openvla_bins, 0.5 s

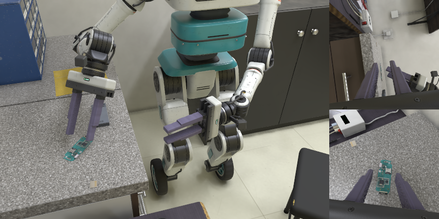R -236 67 817, -23 97 6, -92 -23 32, 56. L 12 70 827, -86 30 -40, -1 -81 -59, 30. Camera 581, -1 -81 -59

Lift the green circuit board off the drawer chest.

125 137 129 128 128 128 104 128 128 128 128 128 128 59
